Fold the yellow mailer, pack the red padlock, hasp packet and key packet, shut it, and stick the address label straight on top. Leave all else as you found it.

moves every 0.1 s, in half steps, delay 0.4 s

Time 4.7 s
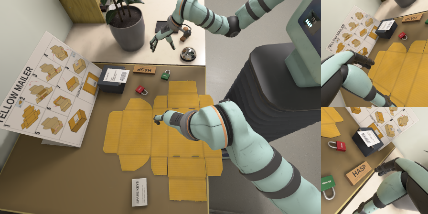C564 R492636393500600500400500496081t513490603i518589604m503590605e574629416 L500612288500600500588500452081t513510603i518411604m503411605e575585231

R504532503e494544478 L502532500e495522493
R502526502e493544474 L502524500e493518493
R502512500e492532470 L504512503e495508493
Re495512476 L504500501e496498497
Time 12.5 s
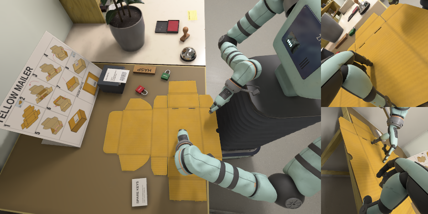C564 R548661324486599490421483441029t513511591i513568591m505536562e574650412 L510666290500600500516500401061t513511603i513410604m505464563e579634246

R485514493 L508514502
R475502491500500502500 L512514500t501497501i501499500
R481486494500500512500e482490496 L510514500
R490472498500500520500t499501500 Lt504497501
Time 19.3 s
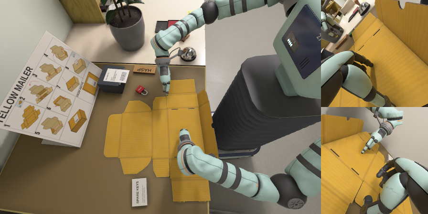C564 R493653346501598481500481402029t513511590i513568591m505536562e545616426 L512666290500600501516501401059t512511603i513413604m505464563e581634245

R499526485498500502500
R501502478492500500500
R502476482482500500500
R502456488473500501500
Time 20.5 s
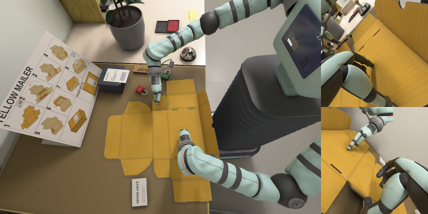C564 R485654335500595468500468405030t512510591i513568591m505536562e544618409 L512666290500600502516502401059t514511603i513415605m505464563e581634245

R499524524512500500500t500498501 Li501512502
Lt497487503
hold
Lt497488503
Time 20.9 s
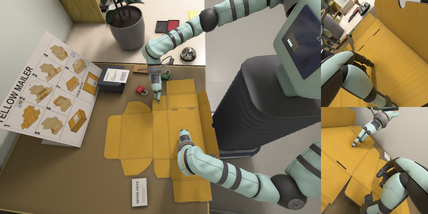C564 R485656340500598479499479402027t513512590i513568591m505536562e542615412 L512666290499600501516501401059t514511603i514414605m505464563e581634245

Li502512503
Lt497488503
hold
R500498502
Lt496488502
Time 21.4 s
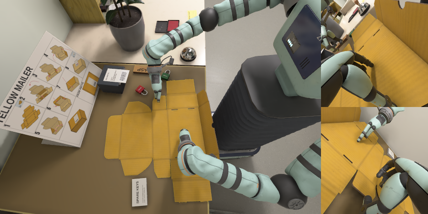C564 R485658342500599483500483401029t513511591i513568591m505536562e542615412 L512666290499600501516502401059t514511603i513414604m505464563e581634245

hold
hold
Lt496488503
Lt496487503
hold
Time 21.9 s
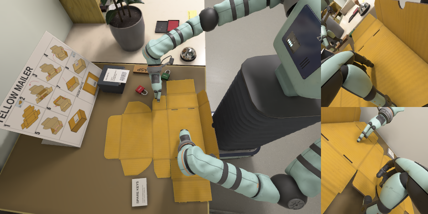C564 R485658342500599483500483401029t513511591i513568591m505536562e542615412 L512666290499600502516502401059t513511603i513414605m505464563e581634245

Lt496488502
hold
hold
Lt496489502
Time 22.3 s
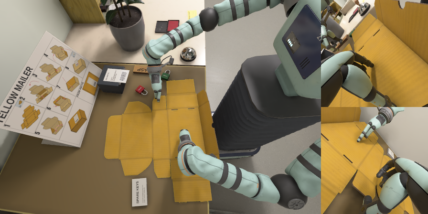C564 R485658342500599483500483401029t513511591i513568591m505536562e542615412 L512666290499600502516502401059t513511603i513414605m505464563e581634245

Lt496490502
Lt496491501
hold
hold
Lt496492501
hold
Li501512502
Lt495493500
Lt495494500
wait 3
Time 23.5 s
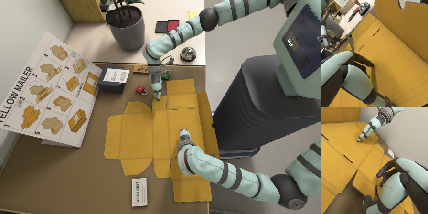C564 R485658342500599483500483401029t513511591i513568591m505536562e542615412 L512666290500600501516501401059t513510603i513414605m505464563e581634245

Lt494493501
Lt495493501
Li502512503
Lt496493501
hold
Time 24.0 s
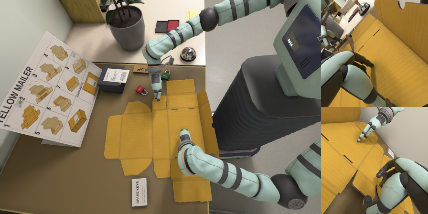C564 R485658342500599483500483401029t513511591i513568591m505536562e542615412 L512666290500600501516501401059t512511602i513414604m505464563e581634245

Li502511502
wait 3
Lt496494501
hold
hold
Lt497493501
R496504501t500505500i500496500
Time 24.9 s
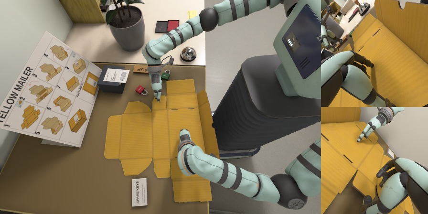C564 R485658342500599483500483401029t513511591i513568591m505536562e542615412 L512666290499600502516502401059t512511602i513415605m505464563e581634245

R488518500496500499500t501506499i501495500 Lt497494501
R482530496494498499500i501495500
R482534496494498501500t500503500i500495500
R484530489i501495500
R492512470507500506500i501495500
R499492455518502512500t500502500i500495500
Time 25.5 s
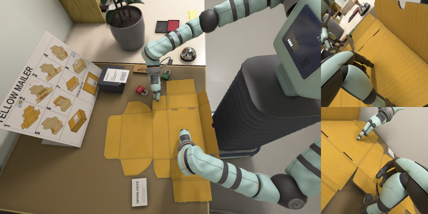C564 R483661342500598481500481402023t514515590i513564591m505536562e542616410 L512666290499600501516501401059t512511603i513415605m505464563e581634245

R502478453525502515500t500503500i500495500
R503476458529502518500t500501500i500495500
R503486458530500521500t500499500i500495500
R502496460529500518500i501495500e493472464 Lt497494500
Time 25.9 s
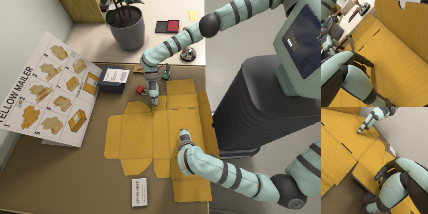C564 R481666337498599483501483401018t513517591i514558591m505536562e542614401 L512666290500600502516502401059t513511603i513415605m505464563e581634245

R502502472518500510500i501495500e498480471
R500504490507500504500i501495500
R499502496502500500500i500495500
R498502500502500498500i500495500 Lt497495501
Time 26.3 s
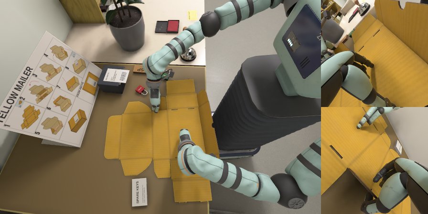C564 R481662329484599504501505400016t513517591i515553592m505536562e541610397 L512666290499600502516502401059t512511603i513415605m505464563e581634245

R498504500i500495500
R498504500502500500500t500504499i500498498 Lt498495501
R500502498502500500500t501511497i502493494m500500498 Li502511502
R500504498502500498500t502517494i503488490m500500497
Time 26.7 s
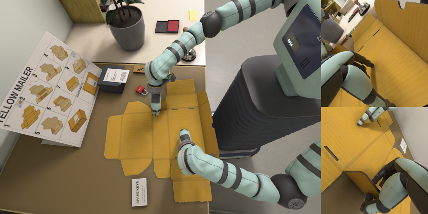C564 R480662327480597511501511401013t513516591i515547592m505536562e540607392 L512666290499600501516501401058t512510602i513415605m505464563e581634245

R498502500502500498500t502518493i503486490
R498500500502500500500t502513495i502492494m500500497
R498502500502500500500t502518493i503486492 Lt498496500
R498502502t502518491i503485490m500500497 Lt499496500
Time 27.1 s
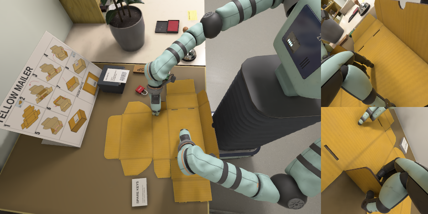C564 R480663327480597512501513401004t514523589i517541588m505536561e540606391 L512666290500600501516501401058t512510602i513415605m505464563e581634245

hold
Ri504485487m500500497
hold
R504496503501500504500 Lt500496501
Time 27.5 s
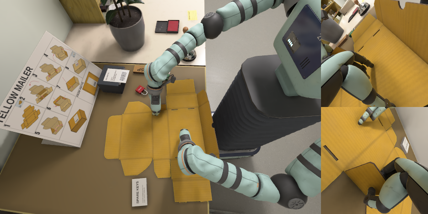C564 R480662326480597514501514401000t514527590i517539588m505537558e540606389 L512666290499600501516501401058t512510602i513415605m505464563e581634245

R516484503502498511500m500500498
R528476504503498513500
R536474503503498515500
R540476502503498515500t503518488m500501498 Li500511502
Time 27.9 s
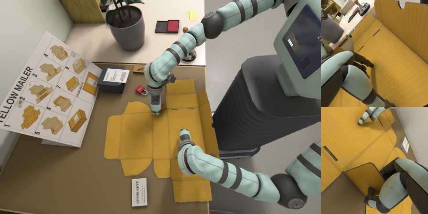C564 R480662326480597514501515401000t514527590i517538589m505537555e540605389 L512666290499600501516501401058t512510602i513415605m505464563e581634245

R543480499503496515500 Li500511502
R544486497503496513500 Li498511502
R546492497501498513500 Li496511502
R546500497502498509500
